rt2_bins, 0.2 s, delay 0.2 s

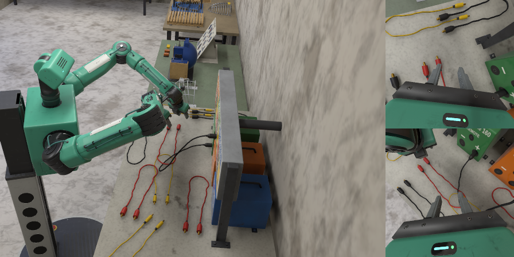R 566 43 221, 42 26 -87, 54 -84 1, 43. L 716 235 126, 38 33 -87, 66 -75 0, 43. Base. Camera 176 -1454 1287, 28 77 -58, 95 -29 7

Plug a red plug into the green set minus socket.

0 123 158 110 129 128 156 156 127 137 120 128 128 151 156 128 128 128
